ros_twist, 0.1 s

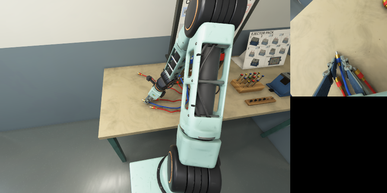R 495 28 35, 25 34 -91, 81 -59 0, 15. Base. Head -9 50. Camera -3 122 690, 63 -10 -77, -16 -99 0

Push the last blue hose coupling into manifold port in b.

twist: {linear: {x: -0.078, y: -0.093, z: 0.171}, angular: {x: -0.06, y: 0.00, z: -0.18}}
gripper: {position: 0.000}
cmd_vel: {linear: {x: 0.000, y: 0.000}, angular: {z: 0.00}}
head: {pan: 0.00, tilt: 0.00}
